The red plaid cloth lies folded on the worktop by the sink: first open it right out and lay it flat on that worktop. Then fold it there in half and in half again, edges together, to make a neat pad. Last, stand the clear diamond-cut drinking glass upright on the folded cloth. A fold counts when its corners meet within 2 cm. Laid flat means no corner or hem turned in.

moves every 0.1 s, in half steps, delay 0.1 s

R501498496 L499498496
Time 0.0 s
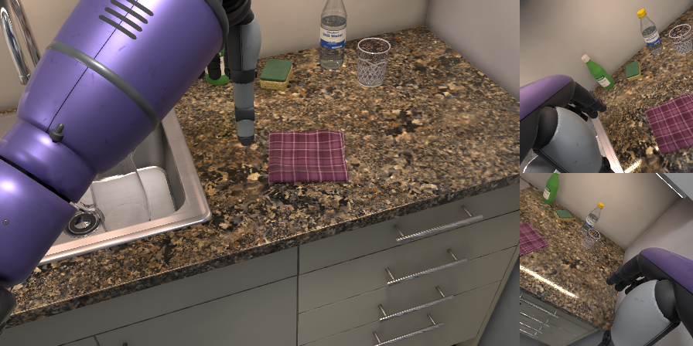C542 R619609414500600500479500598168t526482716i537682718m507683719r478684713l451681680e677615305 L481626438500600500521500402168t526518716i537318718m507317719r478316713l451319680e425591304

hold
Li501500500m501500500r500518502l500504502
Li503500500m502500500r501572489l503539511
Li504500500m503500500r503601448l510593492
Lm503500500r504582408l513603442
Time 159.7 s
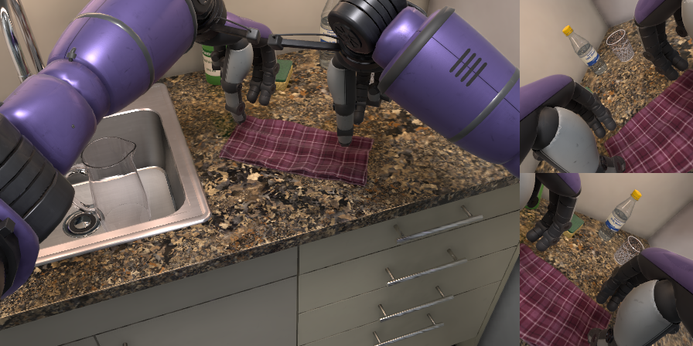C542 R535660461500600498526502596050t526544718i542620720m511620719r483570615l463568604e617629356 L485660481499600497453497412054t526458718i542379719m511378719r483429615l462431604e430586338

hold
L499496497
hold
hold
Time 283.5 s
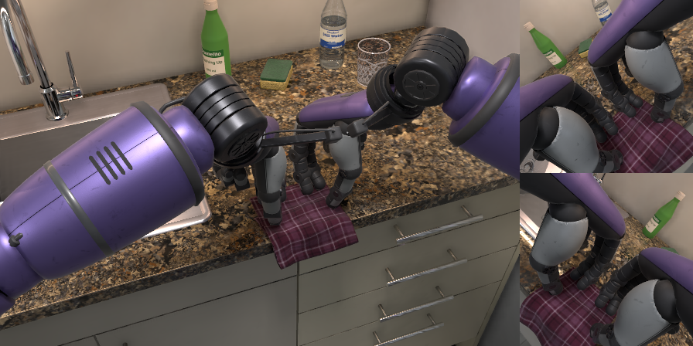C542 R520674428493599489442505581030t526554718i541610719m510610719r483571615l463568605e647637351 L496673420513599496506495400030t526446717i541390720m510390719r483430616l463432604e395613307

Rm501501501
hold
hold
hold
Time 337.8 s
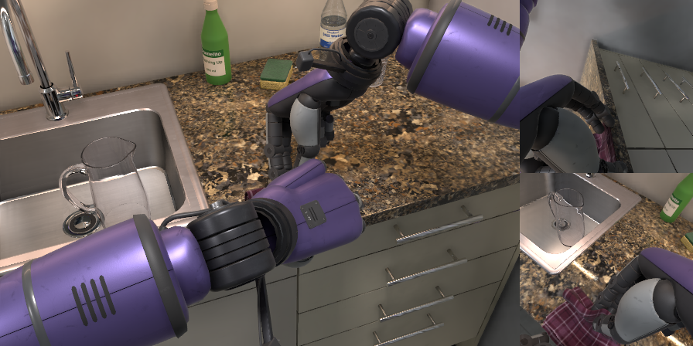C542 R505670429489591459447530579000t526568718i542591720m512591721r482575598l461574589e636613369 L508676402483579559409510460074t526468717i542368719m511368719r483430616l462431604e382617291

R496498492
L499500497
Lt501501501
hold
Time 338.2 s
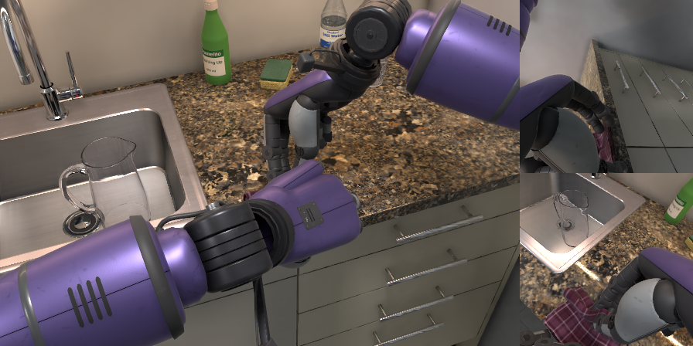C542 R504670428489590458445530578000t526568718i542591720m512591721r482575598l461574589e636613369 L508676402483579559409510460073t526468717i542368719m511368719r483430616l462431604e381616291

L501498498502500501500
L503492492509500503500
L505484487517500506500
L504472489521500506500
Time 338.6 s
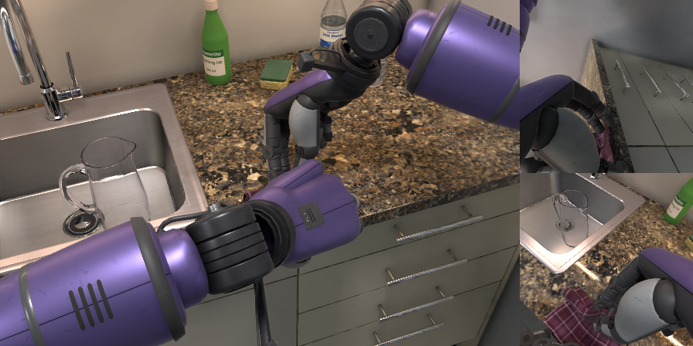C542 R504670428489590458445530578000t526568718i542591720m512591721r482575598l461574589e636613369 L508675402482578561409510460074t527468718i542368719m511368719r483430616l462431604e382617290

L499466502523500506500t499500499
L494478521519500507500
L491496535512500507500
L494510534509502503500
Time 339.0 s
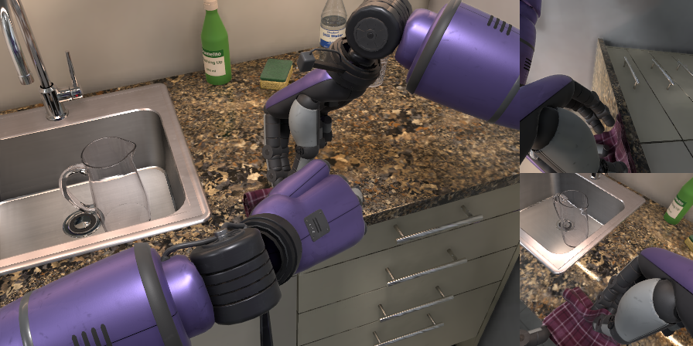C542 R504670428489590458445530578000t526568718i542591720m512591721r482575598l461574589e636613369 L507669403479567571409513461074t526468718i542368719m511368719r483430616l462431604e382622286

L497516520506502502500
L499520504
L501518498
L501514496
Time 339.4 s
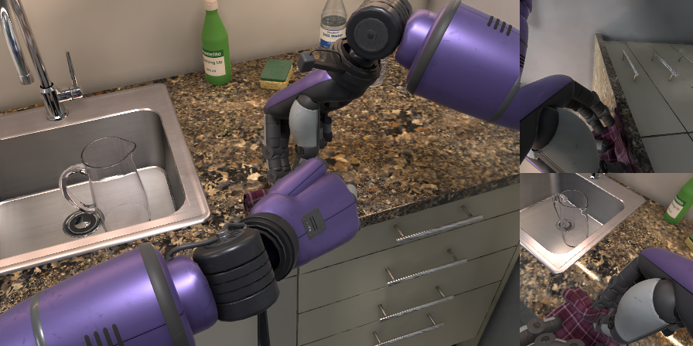C542 R504670428489590458445530578000t526568718i542591720m512591721r482575598l461574589e636613369 L506672409478564574408512462074t526468717i542368719m511368719r483430616l462431604e384624286

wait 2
Lt503500501
Rt502521493i498490496
R500498500503500499500t501509496i499500499m499499497r500499503l501499503 L501506498i500499500
R497500501504502499500t500487499i500517501m499519499r500499507l502497508 L501508498t504500500
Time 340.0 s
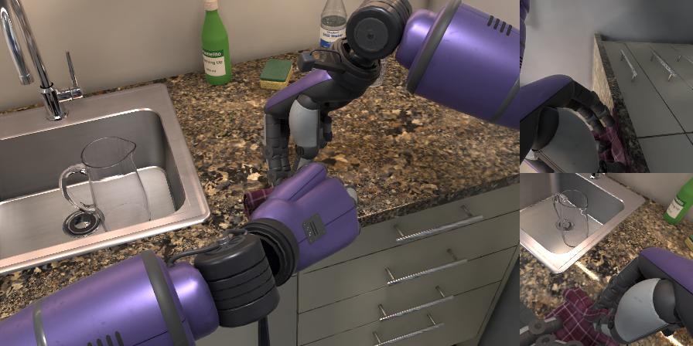C542 R504670428489590458445530578000t526568718i542591720m512591721r482575598l461574589e636613369 L506674409478563574408512462074t525468718i542368719m511368719r483430616l462431604e384625285

R496500505504502499500t501477500i501529500m499528499r501494512l502494511
R496500505505502498500t500471501i499523500m500523499r500497512l501497510
R495498507505502498500i499517499m500517500l500499507 Lt505500500
R494498506504502499500i499508500r500500504l500500503
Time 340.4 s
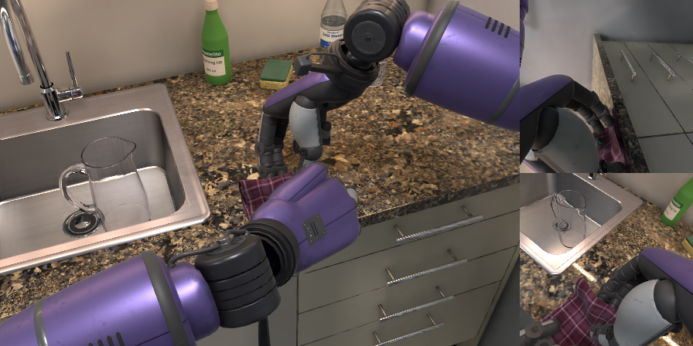C542 R504670429490592461447528580044t527547718i542617720m511617719r483570610l463568600e635613369 L506674409478563574408512462074t524468718i541368719m511368719r483430616l462431604e384625285

R493498508506504500500r500500503l501500502 Lt506500501i501499501
R494498511509504499500m500501500l501500501
R492496510511504498500r500500501
R492498510513504498500 Lt506500500
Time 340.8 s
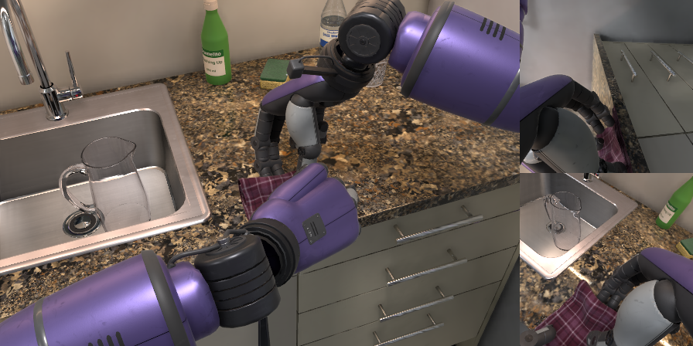C542 R502670432490593466449524582060t526539718i541624720m511625719r483571615l463568604e634613369 L506674409478563575408512463074t525468718i541368720m511368719r483430616l462431604e384625285

R492498510513504500500
R493498512511504500500 Lt507501500
R491498514511502500500
R487500512511502498500 Lt507500500
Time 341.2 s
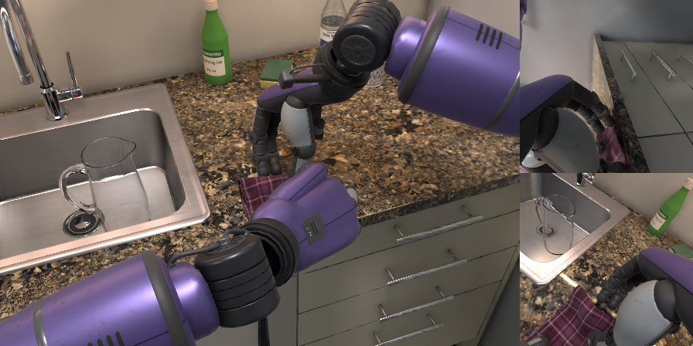C542 R501670435490596474452518586060t526539718i541624720m511625719r483570616l463568604e634613369 L506674409478563575408512463074t525468718i541368720m511368719r483430616l462431604e384625285

R487502512511502498500
R489500513511502498500 Li500499499
R491500514513502498500
R489500513513502500500
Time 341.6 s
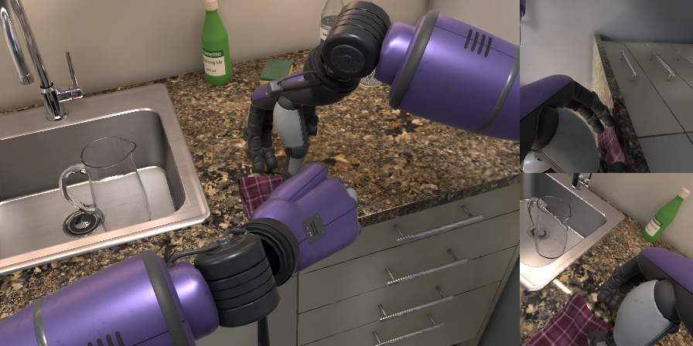C542 R498671439491598482453512588060t526539718i541624720m511625719r483570616l463568604e631613369 L506674409478563575408512463074t526468717i541368720m511368719r483430616l462431604e384625285

R487502512511502500500 Lt507500500
R489502513509502499500
R490502511509502499500
R490500511511502500500 Lt508500501i501500501
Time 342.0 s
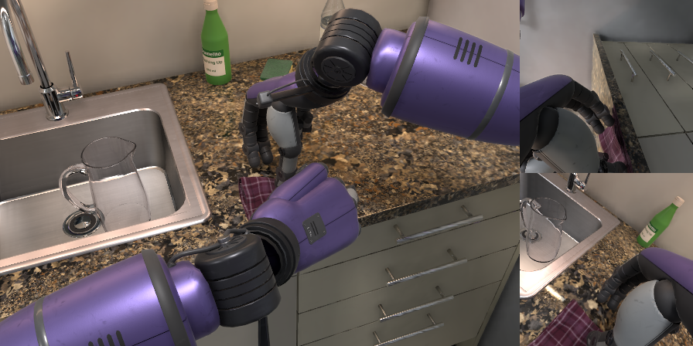C542 R496671443492599490455505589060t526539718i541624720m511625719r483570616l463568604e629613369 L506674409478563575408512463074t526468717i541368719m511368719r483430616l462431604e384625286

R492500510511502500500 Lt505500501i501499501
R495502507 Lt502496500i500501500m500502500r500499497l501500498
R496502505504500501500 Lt501495500m500503500r500500495l501499495
R498502506504500501500 Lt501497500m500502500r500500495
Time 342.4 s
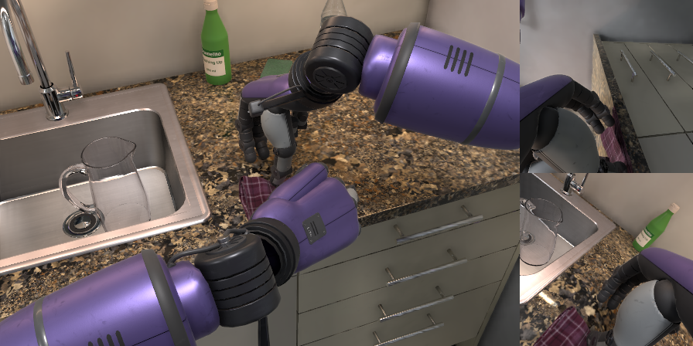C542 R494672446493600496456501590060t526539718i541624720m511625719r483570616l463568604e627613368 L506674409478563575408512463073t525468718i541368719m511368719r483430615l463431604e384625285

R499500502 Li500501500r500499495l500499496
Ll500500498
Lr500499500l500501500
Ll501501502
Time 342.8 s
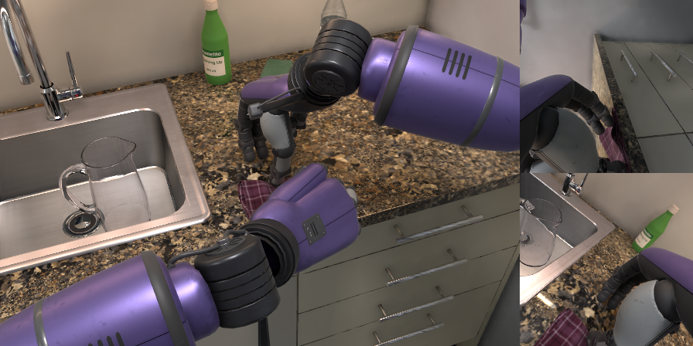C542 R493672447492600497456499590060t526538718i541624720m511625719r483570616l463568604e627613368 L506674409478563574408512463070t524465718i541368719m511370719r483429608l463430598e384625285

Lt503500500r500500503
R499498502 L499506502i501501500l501500502e504494512
R499500508t500501500 L499504508r499500502e505492517
R500500517 L498504518r499500502l500500501e508490520
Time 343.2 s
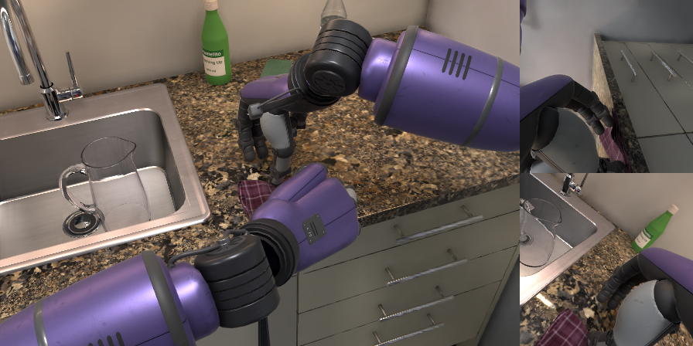C542 R493672448492600497456499590060t526538718i541624720m511625719r483570616l463568604e627613368 L506674409478563575408512463069t524465717i541369719m511370719r483429611l463431601e384625285

R499500527 L499504527l500500501e512490526
R498496533 L498504533e513488528
R501498532t501502500 L498506535r500500501e513490528
R500496534 L498504535l501500501e514490526
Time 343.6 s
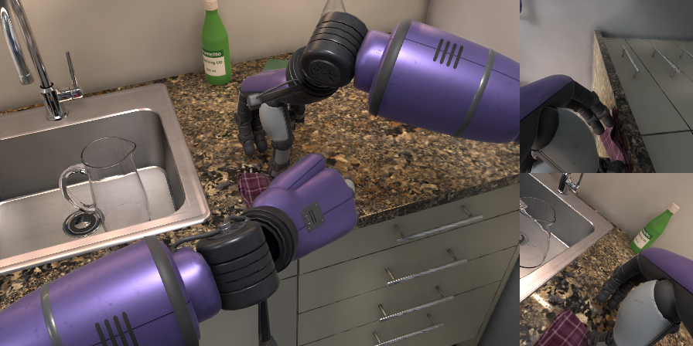C542 R493673454493600496455500590060t526538718i541624720m511625719r483570616l463568604e625611369 L506674416478563574408512462069t524465717i541370719m511370719r482429613l463431602e385623289

R500498534504502501500 L500506534e516490527
R500496534t500501499 L500506534e516490527
R499498532 L498504533e516490527
R499496532 L498504533e516490527
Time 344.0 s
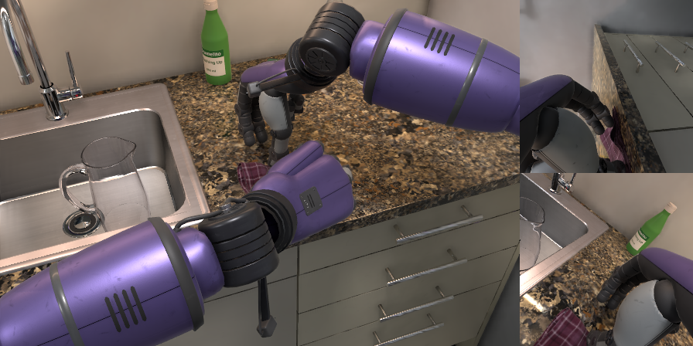C542 R493673462492600496456500590060t527539717i541624720m511625719r483570616l463568604e621608370 L506674423478563574408512462069t524465717i541370719m511370719r482429613l463431603e387622293

R498496533 L498506535e516490527
R500496534t500501500 L498506535e518492526
R501498532 L498504535e518490526
R500498523 L499506525e515492523
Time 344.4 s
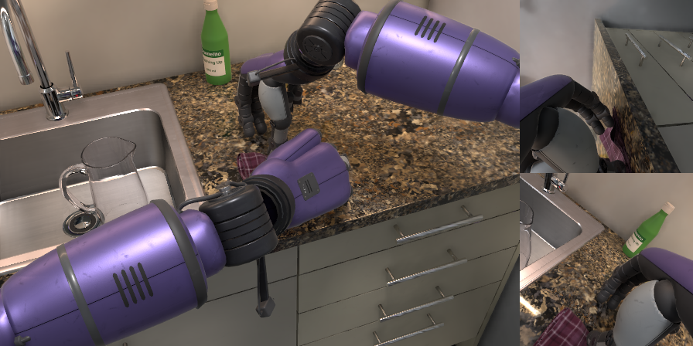C542 R493673469493600496456500590060t527539717i541624720m511625719r483570616l463568604e617605371 L506674431478563574408512462069t524465717i541370719m511370719r482429613l463431603e390620297

L498506510e510496514
Le508500507
Rt499501501
R501498498
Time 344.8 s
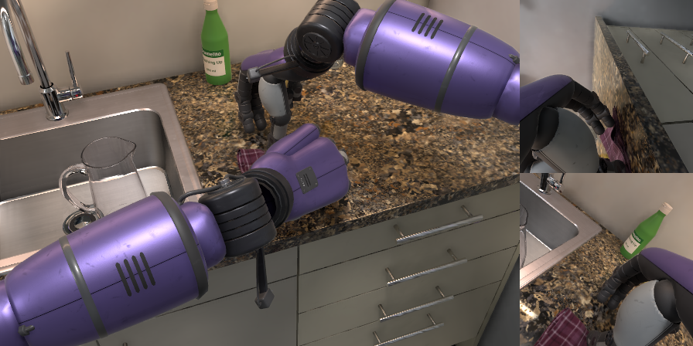C542 R493672472492600497456499590060t527539717i541624720m511625719r483570616l463568604e616604371 L505674433478563574408512462068t524465717i541370719m511370719r482429613l463431603e390619298

hold
hold
R498484493508500503500
R495472490513500505500t500501499
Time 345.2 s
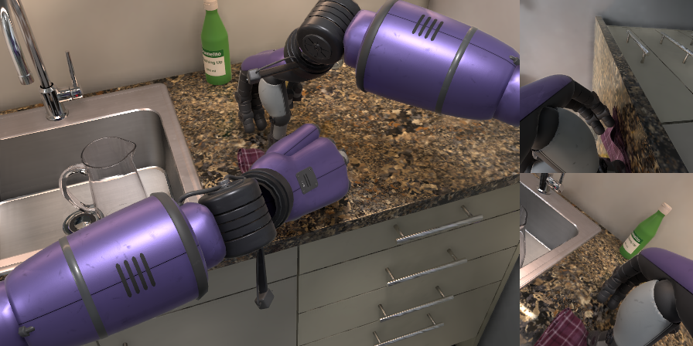C542 R493672472492600498456498590060t526539718i541624720m511625719r483570616l463568604e616604371 L505674433478563574408512463068t524465717i541370719m511370719r482429613l463431603e390619298

R478462484512500502500
R458462480t501500499e448474502
R440476478
R441496481t500499500
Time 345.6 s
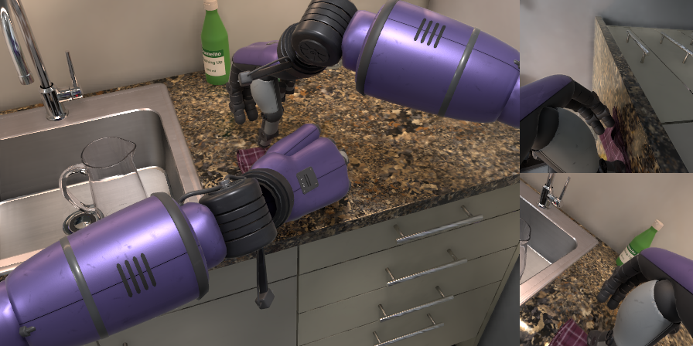C542 R487665469489599505457491590059t526540717i541624720m511625719r483570616l463568604e618605371 L505674433478563575408512463069t524465717i541370719m511370719r482429614l463431603e390619298

R460520492
R486538503
R500540506501500503500
R503532503
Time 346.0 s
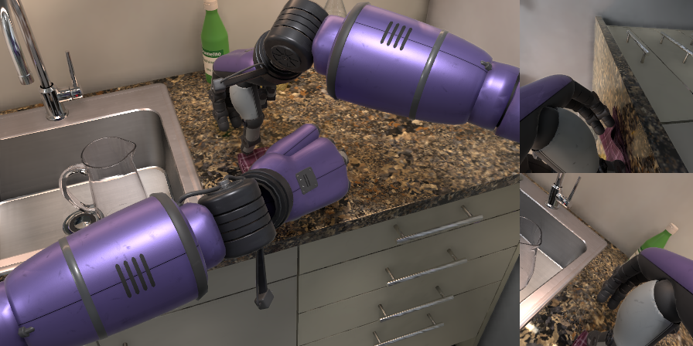C542 R479670469491600504456493590059t526539717i541624720m511625719r483570616l463568604e607602370 L505674433478563575408513463068t524465717i541370719m511370719r482429613l463431603e390619298

R503516499
hold
Rt501500501
hold
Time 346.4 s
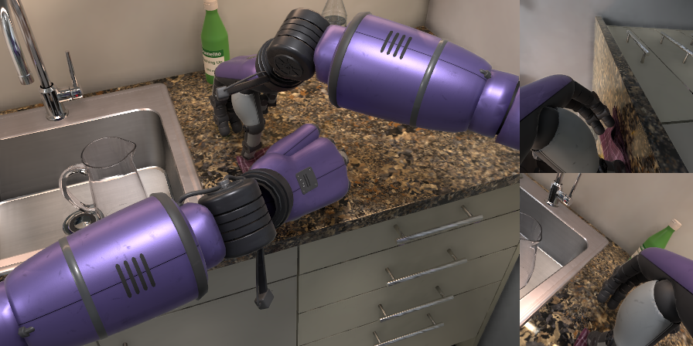C542 R479673469490599504456492590060t526539717i541624720m511625719r483570616l463568604e607604369 L505674433478563575408512463068t524465717i541370719m511370719r482429614l463431603e390619298

R501492496
R504478495
R506454496
R506438496e487466512
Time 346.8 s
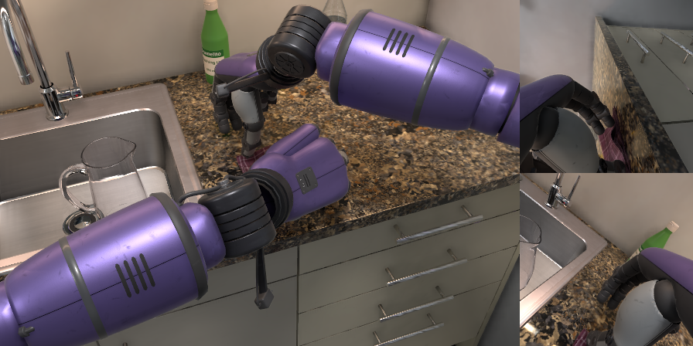C542 R480670469490599505457491590060t526539718i541624720m511625719r483570616l463568604e608604369 L505674433478563575408513463068t524465717i541370719m511370719r482429613l463431603e390619298

R503452497e479468510
hold
hold
hold
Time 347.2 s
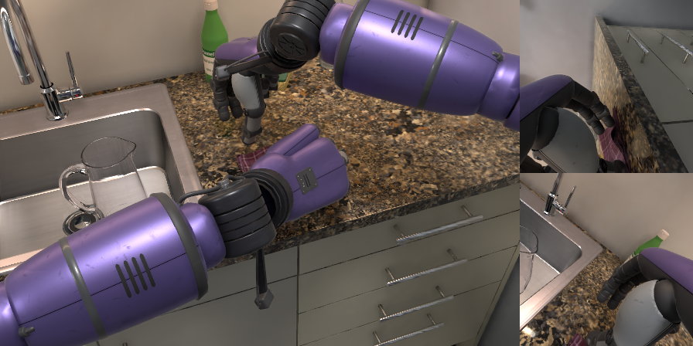C542 R480663469490599505456491590060t526539718i541624720m511625719r483570616l463568604e610601371 L505674433478563575408513463068t524465717i541370719m511370719r482429613l463431603e390619298

R507494498
R540490502
R576490508
R596492516
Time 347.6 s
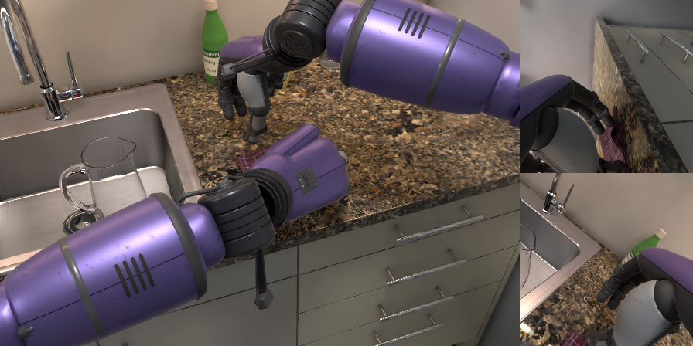C542 R485662469490599506457491590060t527539718i541625720m511625719r483570616l463568604e613601372 L505674433478563575408513463068t524464717i541369719m511370719r482429613l463431603e390619298

R594498515
R580508514e543500505
R565518513e526496503
R539532516
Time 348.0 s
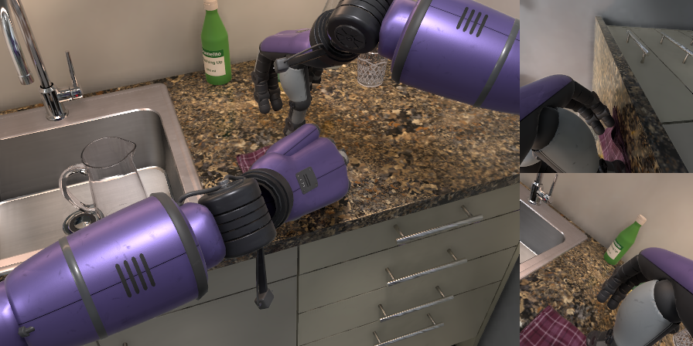C542 R503662473489599506457490589060t527539718i541625720m511625719r483570616l463568604e631605373 L505674433478563575408513463069t524465717i541370719m511370719r482429613l463431603e390619298

R513542517
R496542511
R495534507
R499522502
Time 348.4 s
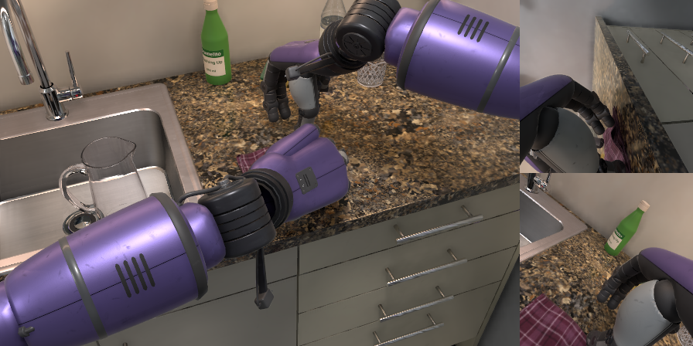C542 R506670476490599503456492589060t527539718i541625720m511625719r483570616l463568604e632606372 L505674433478563575408513463068t524465717i541369719m511370719r482429614l463431603e390619298

R502514501
R499506497
R499502497
Rt500500499
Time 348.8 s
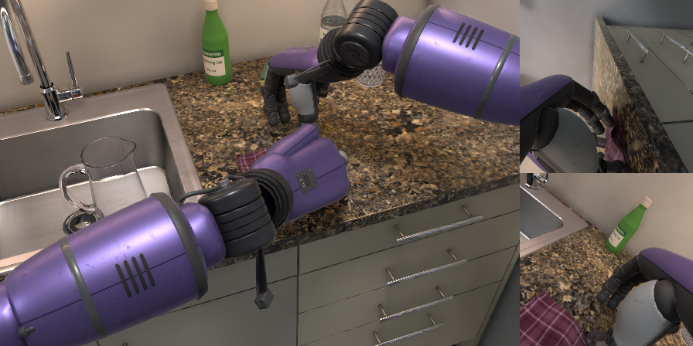C542 R506673477490599504456492590060t527539718i541625720m511625719r483570616l463568604e631608371 L505674433478563575408513463069t524465717i541370719m511370719r482429613l463431603e390619298

R501502498
hold
Rt499500500
hold
R501494498
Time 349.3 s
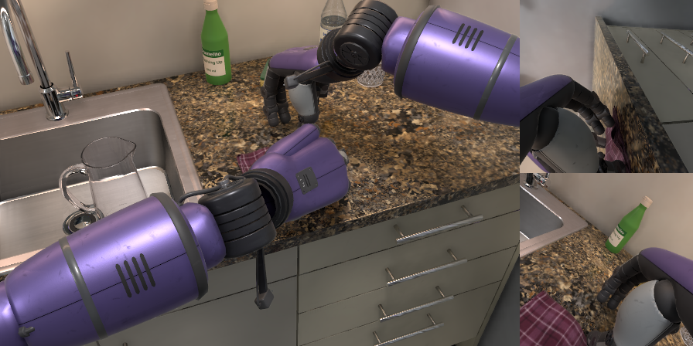C542 R506673477490599504456492590060t527539717i541625720m511625719r483570616l463568604e631608371 L505674433478563575408513463069t524465717i541370719m511370719r482429613l463431603e390619298

R503474497
R505448498
R505430498
R505432498e481462517
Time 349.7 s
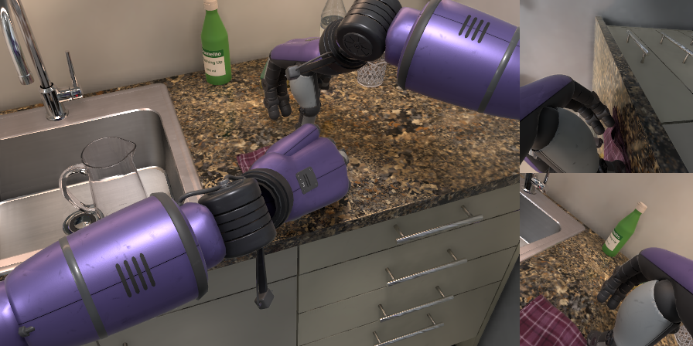C542 R507667477490599505457491590060t526539717i541625720m511625719r483570616l463568604e632607372 L505674433478563574408512463069t524465717i541370719m511370719r482429613l463431603e390619298

R501458496
hold
hold
R499498497
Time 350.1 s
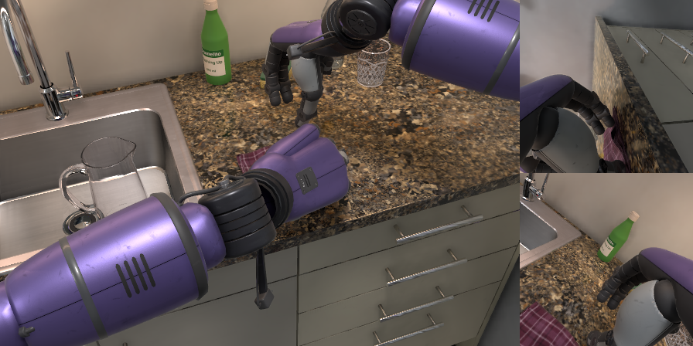C542 R507660477490599505457491590060t526539717i541625720m511625719r483570616l463568604e633602374 L505674433478563575408513463069t524465717i541370719m511370719r482429613l463431603e390619298

hold
hold
R521488525501508498500t500491500i500509500m500509500 L501486496
R540476553503516497500t500483500i500517500m500517500 L499466491
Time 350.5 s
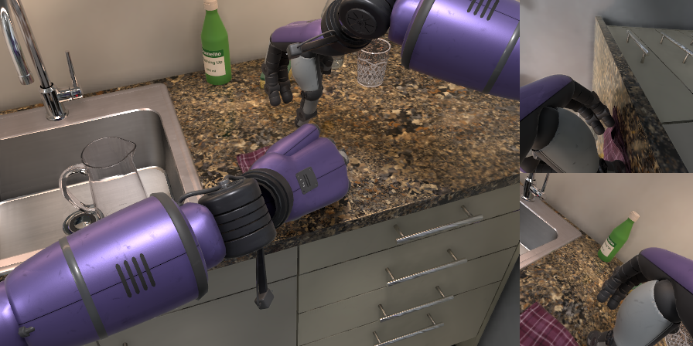C542 R508659477490599505457491590060t526538717i541625720m511626719r483570616l463568604e633602374 L505674433478563574408512463069t524465717i541370719m511370719r482429614l463431603e390619298

R552466568503520497500t500477500i500523500m500523500 L489450483499498497500
R551466565503522497500 L474450471496494492500t500503500i500499500m500498500r500501502l500501501e474472497
R549466565505522498500 L452458457494490487500
R549468565506522496500 L434468446491488484500l500500501
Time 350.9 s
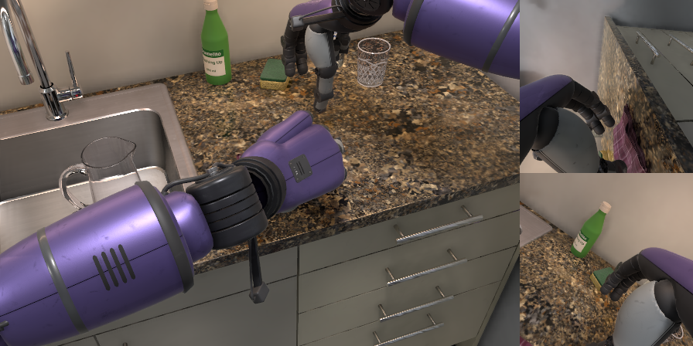C542 R518653491493600507471491595108t526515717i541649720m511650719r483570616l463568604e631597376 L502664429479565573410516460071t526466717i542369719m511369719r482430615l463432604e386615297

R553468566506522496500 L426472441489486483500
R553468564508522496500 L425470443491486484500
R556472561508520496500e457460506 L426470441491486484500
R562476557508520496500e463464503 L426472441489486483500
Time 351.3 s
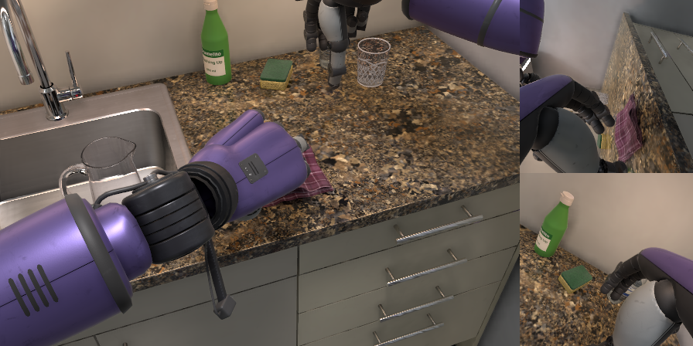C542 R529648506497600509485491598110t526514717i541650720m511650719r483570616l463568604e627590378 L486658417482572567416524451073t526468717i542369719m511368719r482430615l462432604e373612283

R573480552510520497500e473474503 L426472441489484483500
R577488545509518499500e482482502 L425472443488484485500
R580492544509516499500 L426472441488484485500
R578494548508514501500 L431474445490486486500
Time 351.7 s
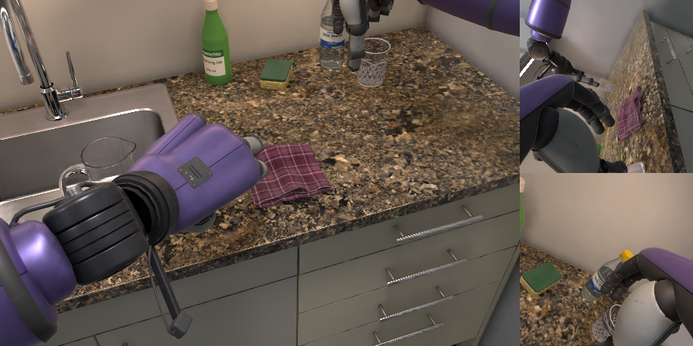C542 R544645518500599512498488599110t526514717i541650720m511650719r483570616l463568604e627585380 L471652404486579560425532442073t526468717i542369719m511368719r482430615l462432604e361606267

R571496549506510500500 L455484465492490493500
R563498549 L484496486
R539498533 L500502500
hold
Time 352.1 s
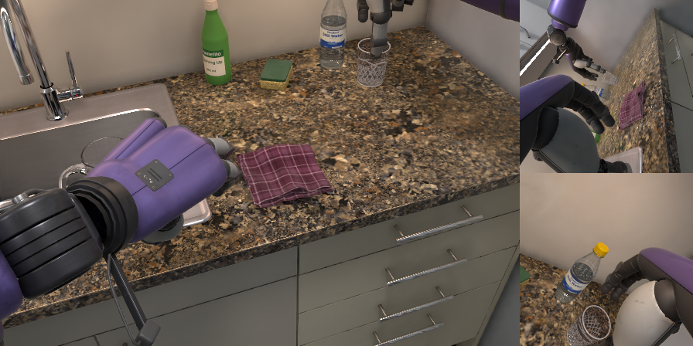C542 R558644529501599513504487599110t526514717i541650720m511650719r483570616l463568604e628582381 L463650398488582556430534437073t526468717i542369719m511368719r482430615l462432604e354600256

hold
R497492490
hold
L501500498
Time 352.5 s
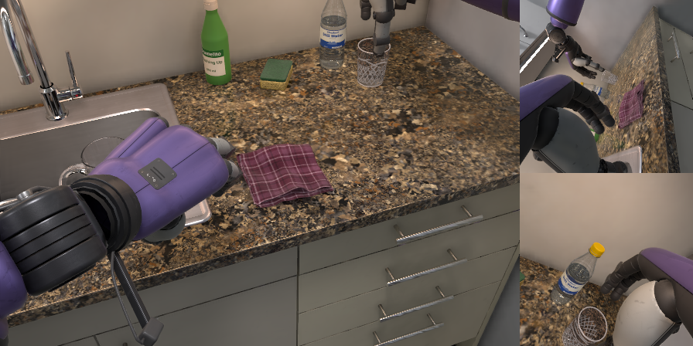C542 R559644529501599515504485599110t526514717i541650720m511650719r483570616l463568604e629582381 L463650398487582556430533436073t526468717i542369719m511368719r482430615l462432604e354601257

R503514499
R502538501
R503556503
R499556502
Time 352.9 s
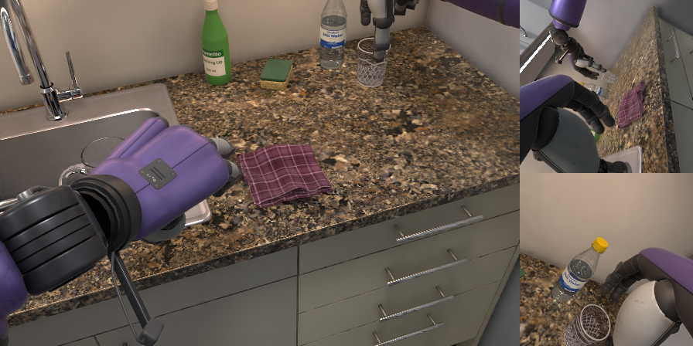C542 R559650531501599514504486599110t526514717i541650720m511650719r483570616l463568604e627582380 L463650398487582556431533436073t526468717i542369719m511368719r482430615l462432604e354600257

R494546498504500501500
R489538494
R495526492
R499512491
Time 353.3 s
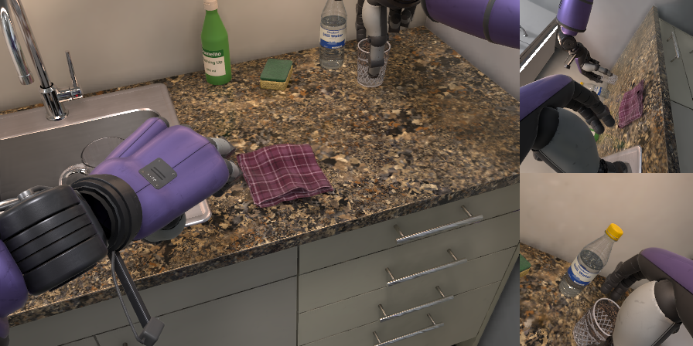C542 R557660532500599514503486599110t526514717i541650720m511650719r483570616l463568604e620585379 L463650398487582556430533436073t526468717i542369719m511368719r482430615l462432604e354601257

hold
R502494488502498501500
hold
hold
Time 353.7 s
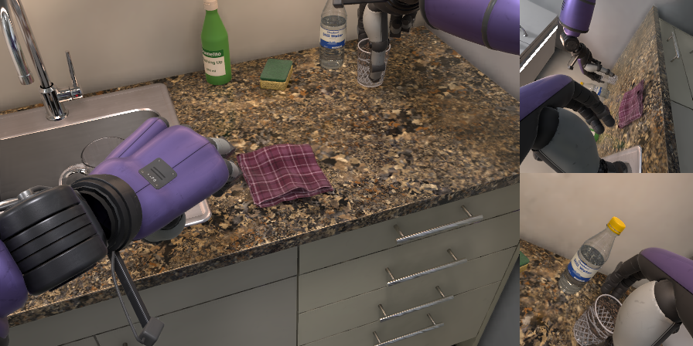C542 R559663533501599515504485599110t526514717i541650720m511650719r483570616l463568604e620586379 L463650398487582556430533436073t526468717i542369719m511368719r482430615l462432604e354600257

Rt500508500i500496500m500495500
hold
Ri500496500m500495500
Rt500504500i500496500m500495500
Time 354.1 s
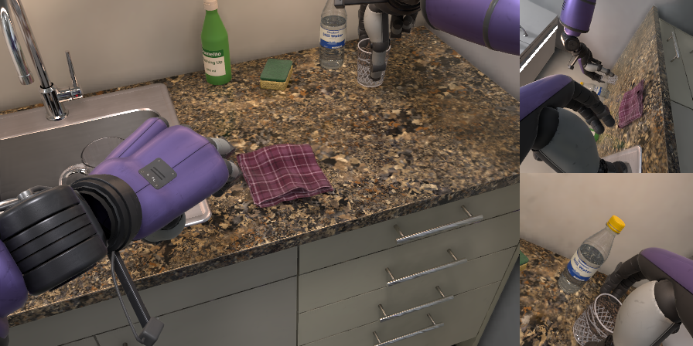C542 R559663533501599515504485599099t526521717i541646720m511646719r483570616l463568604e620586379 L463650398487582556431533436073t526468717i542369719m511368719r482430615l462432604e354601257

Rt500504500i500496500m500495500
Rt500504500i500496500m500495500
Rt500504500i500495500m500495500
Rt500503500i500495500m500495500
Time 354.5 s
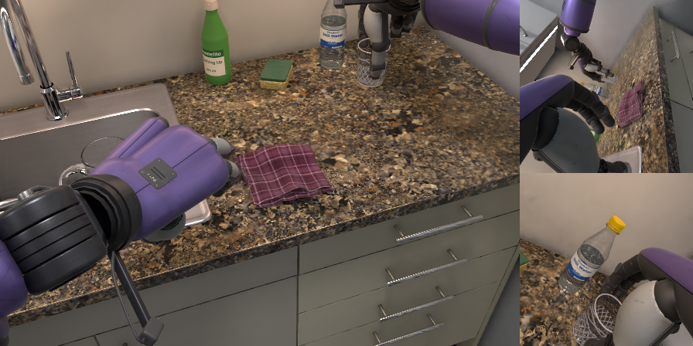C542 R559663533501599515504485599089t526525717i541641720m511640719r483570616l463568604e620586379 L463650398487582556431533436073t526468717i542369719m511368719r482430615l462432604e354601257

Rt500503500i500495500m500495500
Rt500503500i500495500m500495500
Rt500504500i500494500m500495500
Rt500499500i500494500m500495500
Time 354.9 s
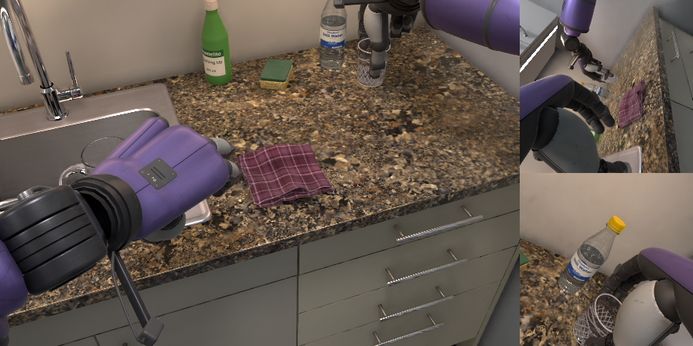C542 R559663533501599515504485599079t526528717i541634720m511633719r483570616l463568604e620586379 L463650398487582556430533436073t526468717i542369719m511368719r482430615l462432604e354601257

Ri500494500m500495500
Ri500494500m500495500
Ri500494500m500495500
Ri500494500m500495500
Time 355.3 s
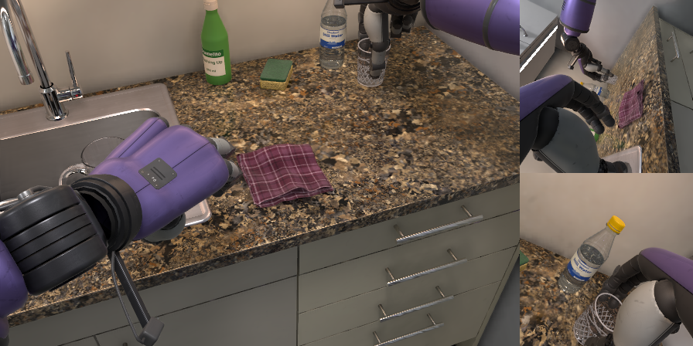C542 R559663533501599515504485599073t526527717i541626720m511626719r483570616l463568604e620586379 L463650398487582556430533436073t526468717i542369719m511368719r482430615l462432604e354601257

Ri500494500m500495500
Ri500494500m500495500
Ri500494499m500495500
Ri500499499m500495500
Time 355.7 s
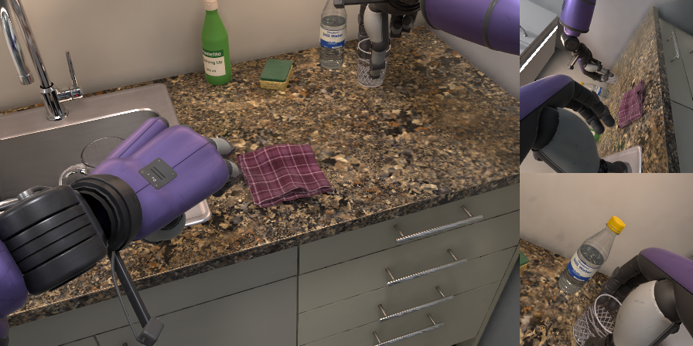C542 R559663533501599515504485599067t526526717i541619720m511620719r483570616l463568604e620586379 L463650398487582556430533436073t526468717i542369719m511368719r482430615l462432604e354601257

Rt501507500i500498500m500499500r500500499
Rt501515499i500495499m500498498r500501495l500501496
Rt501521498i499491498m500494497r500500495l501501495
Rt501520497i499490497m500492497r500500495l501501496
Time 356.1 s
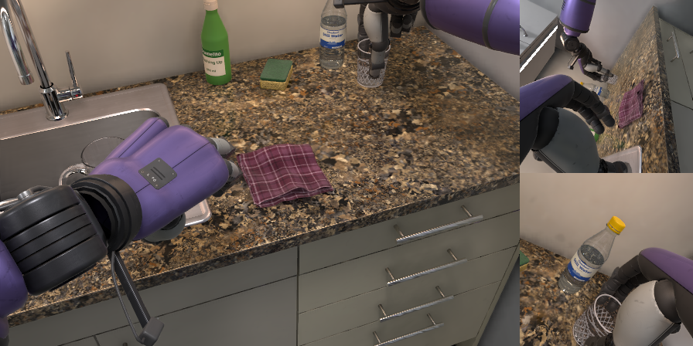C542 R559663533501599515504485599064t526528718i542619720m511620719r483571612l463569602e620586379 L463650398487582556430533436073t526468717i542369719m511368719r482430615l462432604e354601257

Rt501521497i499488497m500490497r500500495l501501496
Ri499488498r500501495l501501496
Rr500501495l501501496
Ri498489498r499501495l500501496
